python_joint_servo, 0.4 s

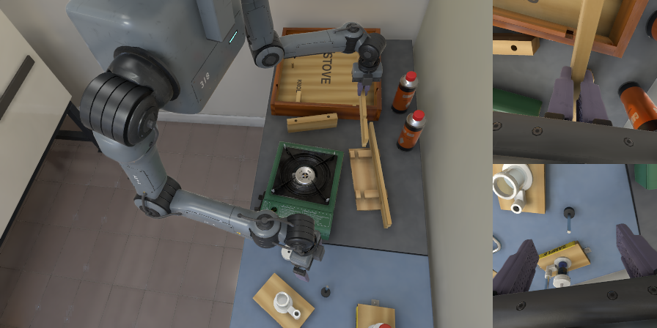R joints -13 4 -6 103 -12 -81 19, 383 -213 226, 16 0 -99, 0 100 0, 94. L joints -3 4 39 84 -46 -83 -64, 338 462 187, 0 -1 -100, 94 33 0, 11. Torso joints 757. Base. Camera 457 -485 1262, -31 41 -86, 90 42 -13
right.servo_j([-0.224, 0.075, -0.101, 1.805, -0.212, -1.415, 0.329])
right.gripper.move(0.094)
left.servo_j([-0.046, 0.074, 0.689, 1.468, -0.807, -1.443, -1.116])
left.gripper.move(0.011)
torso.move(0.757)
base.move(0.000, 0.000, 0.000)

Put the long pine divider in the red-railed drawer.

right.servo_j([-0.223, 0.075, -0.102, 1.806, -0.211, -1.416, 0.329])
left.servo_j([0.030, 0.201, 0.955, 1.320, -0.959, -1.459, -1.274])
left.gripper.move(0.000)
